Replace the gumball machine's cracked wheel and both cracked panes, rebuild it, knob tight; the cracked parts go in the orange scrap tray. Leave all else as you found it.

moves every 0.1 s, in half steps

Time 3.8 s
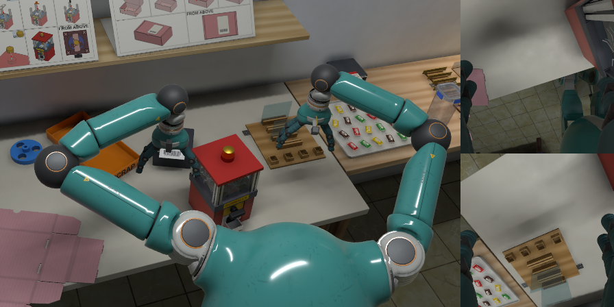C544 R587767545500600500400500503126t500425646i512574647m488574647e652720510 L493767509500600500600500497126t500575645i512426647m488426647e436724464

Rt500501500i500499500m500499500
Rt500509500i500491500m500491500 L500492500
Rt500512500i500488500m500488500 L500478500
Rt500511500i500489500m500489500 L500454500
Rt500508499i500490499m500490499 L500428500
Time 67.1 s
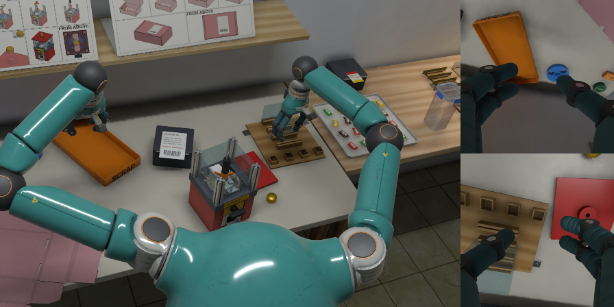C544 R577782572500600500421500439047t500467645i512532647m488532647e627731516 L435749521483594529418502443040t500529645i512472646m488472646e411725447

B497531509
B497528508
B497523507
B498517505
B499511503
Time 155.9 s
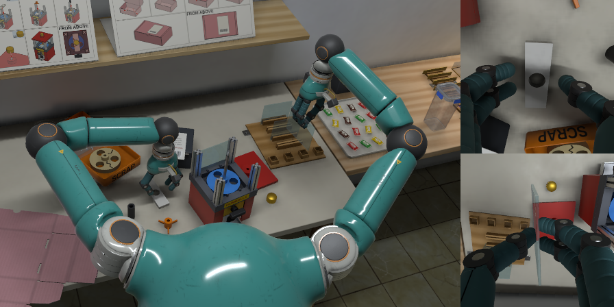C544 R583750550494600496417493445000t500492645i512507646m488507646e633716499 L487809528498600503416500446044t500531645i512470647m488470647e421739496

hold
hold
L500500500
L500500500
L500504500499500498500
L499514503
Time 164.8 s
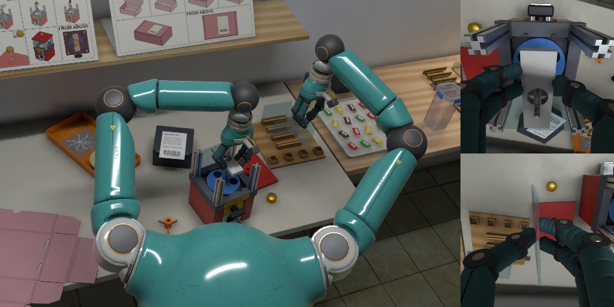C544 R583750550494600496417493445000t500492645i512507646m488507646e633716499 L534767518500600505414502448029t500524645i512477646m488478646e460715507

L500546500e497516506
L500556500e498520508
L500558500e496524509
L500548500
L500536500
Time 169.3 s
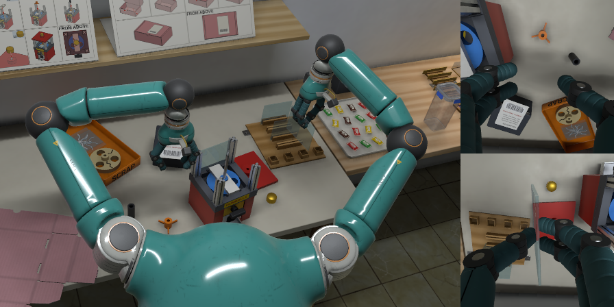C544 R583750550494600496417493445000t500492645i512507646m488507646e633716499 L497761509500600502406501465042t500530645i512471647m488471647e424718492

L405538477498514501500
L407538476498514501500e425520423
L415536479498512501500
L428530483498510501500
L449520487498506501500
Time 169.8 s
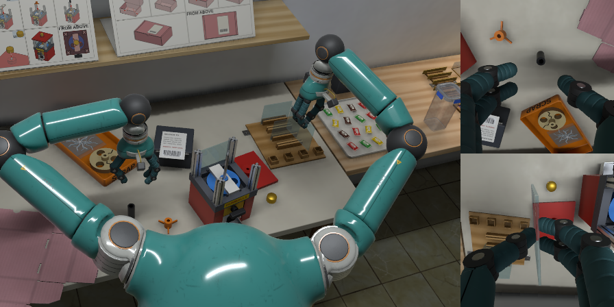C544 R583750550494600496417493445000t500492645i512507646m488507646e633716499 L471772503500600501403501476042t500530645i512471647m488471647e405725472

L471512493498504501500
L489506497
hold
hold
hold
B500498501
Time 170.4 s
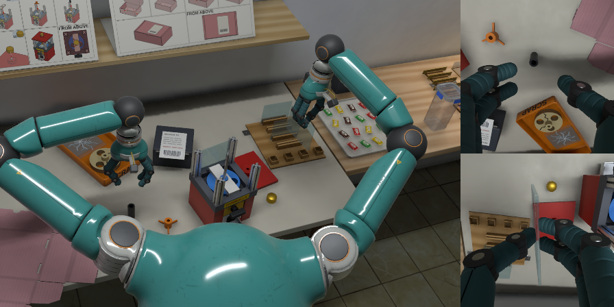C544 R583750550494600496417493445000t500492645i512507646m488507646e633716499 L469773502500600500403500478042t500530645i512471647m488471647e403725468

B501494504
B501489508
B501484512
B502480515
B503477518
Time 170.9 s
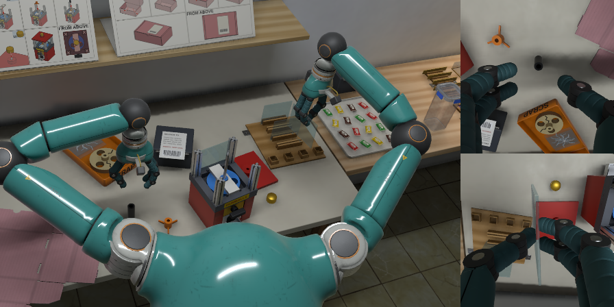C544 R585750552495600496419493442000t500492645i512507646m488507646e636716504 L472773501500600500403500474042t500530645i512471647m488471647e408725465

B503473521
B503470524
B503467525
B504466526
B504464528
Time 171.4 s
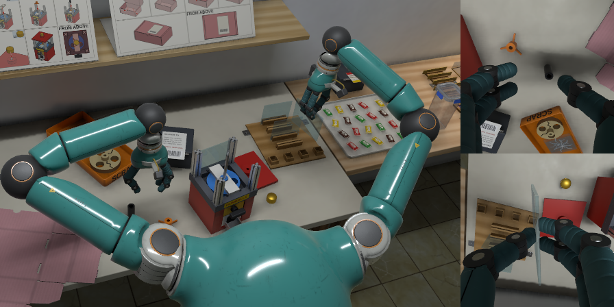C544 R590750560495600496425493434000t500492645i512507646m488507646e644716516 L483773498500600500406500465042t500530645i512471647m488471647e420725456

B504463529
B504463528
B504464527
L498500501 B504465527
B504467526
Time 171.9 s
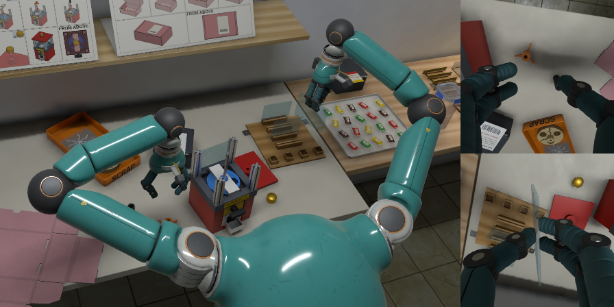C544 R593750569496600495433493426000t500492645i512507646m488507646e652716531 L493773496500600500411500455042t500530645i512471647m488471647e436725448

B504470524
B503472522
B502475519
B502479516
B502484513
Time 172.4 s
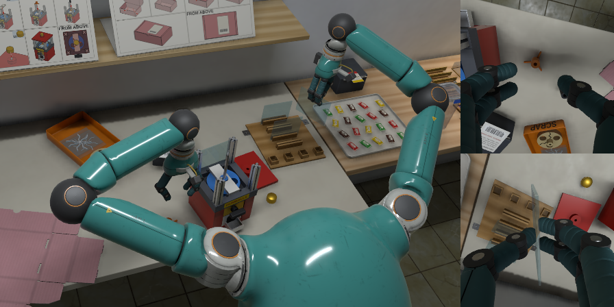C544 R595750576496600495438493422000t500492645i512507646m488507646e657716543 L501773495500600500414500448042t500530645i512471647m488471647e448725442

B501488510
B501492506
hold
hold
hold
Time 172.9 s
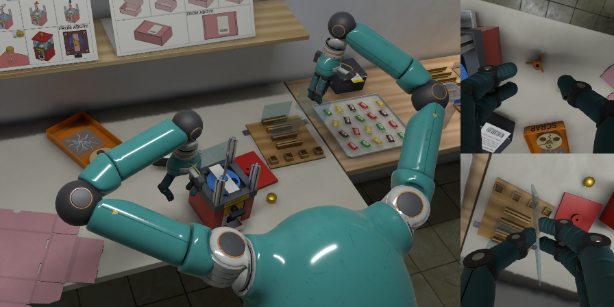C544 R595750577496600495439493421000t500492645i512507646m488507646e658716546 L502773495500600500415500447042t500530645i512471647m488471647e451725441

hold
hold
hold
hold
hold
L497512504i500501500m500501500
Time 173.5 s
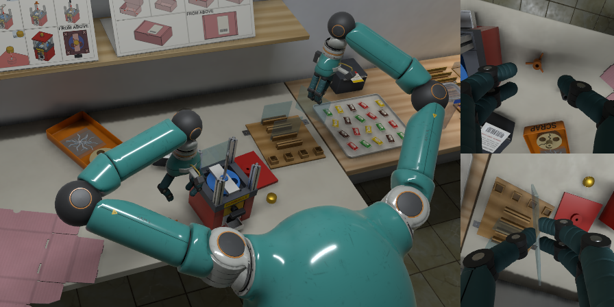C544 R595750577496600495439493421000t500492645i512507646m488507646e658716546 L502773495500600500415500447042t500530645i512471647m488471647e451725441

L493528508t500495499i500504499m500504499
L488550516t500497500i500503500m500504500
L484570520t500497499i500503499m500503499
L480588525500498500500t500491498i500507498m500508498
L477594529t500499500i500501500m500501500
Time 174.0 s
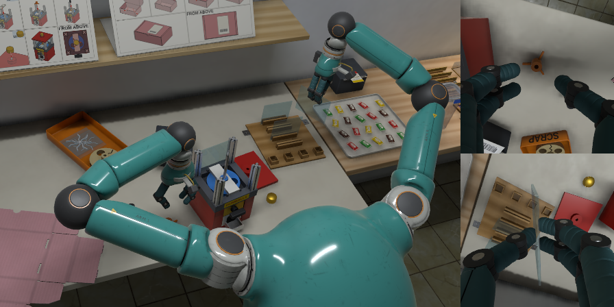C544 R595750577496600495439493421000t500492645i512507646m488507646e658716546 L499788500500600500416500446033t500526644i512475646m488476646e450731443

L479590528t500494499i500505499m500505499
L482578521t500503502i500498502m500497502
L485556515i500498501m500497501e498516508
L491534509e501504506
L497516506e500504504
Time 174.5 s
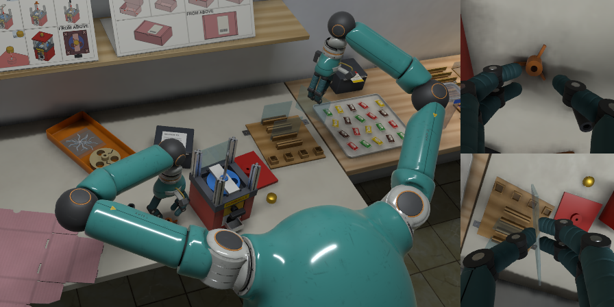C544 R595750577496600495439493421000t500492645i512507646m488507646e658716546 L495807505500600500416500446032t500525645i512476647m488476647e449737446

Lt500501500e497506499
L500498500
hold
L500502500
L503510501500494500500
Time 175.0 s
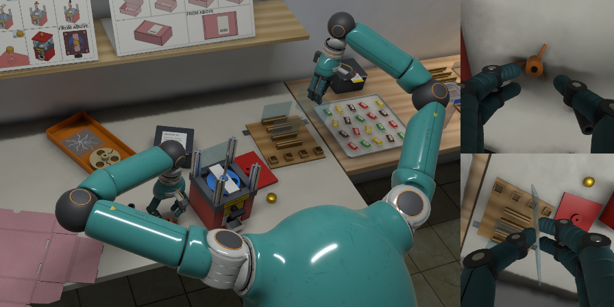C544 R595750577496600495439493421000t500492645i512507646m488507646e658716546 L495808505500600500416500446034t500526645i512475647m488475647e449738447

L503522501500490500500
L503532501500492500500
L500536500500494500500
L500530500
L500520500
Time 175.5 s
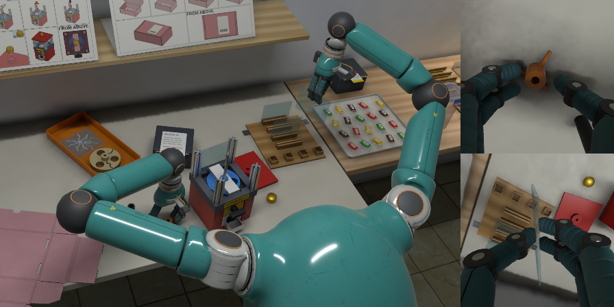C544 R595750577496600495439493421000t500492645i512507646m488507646e658716546 L495815505500600500419500441034t500526645i512475647m488475647e449741448

L500510500
hold
hold
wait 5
Lt500495500i500505500m500505500
hold
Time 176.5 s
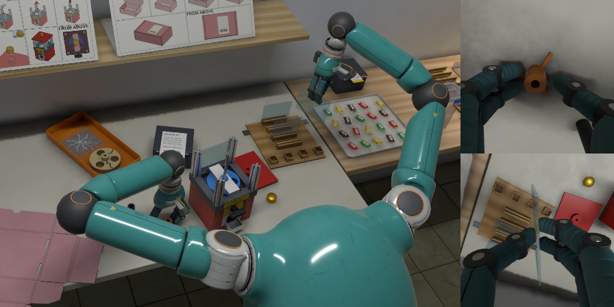C544 R595750577496600495439493421000t500492645i512507646m488507646e658716546 L495817505500600500419500441030t500524645i512477647m488476647e449742448

Lt500495500i500505500m500505500
Lt500495500i500505500m500505500
Lt500495500i500505500m500505500
Lt500495500i500505500m500505500
Lt500495500i500505500m500505500
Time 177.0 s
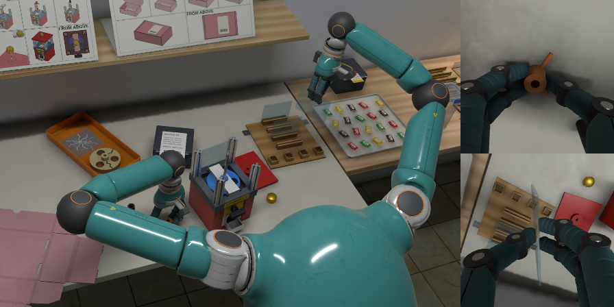C544 R595750577496600495439493421000t500492645i512507646m488507646e658716546 L495817505500600500419500441016t500517646i512483647m488484647e449742448

Lt500499500i500501500m500505500
Lm500505500
Lt500497499i500503499m500502499
Lt500492497i500506498m500503498
Lt500490497i500507498m500504498
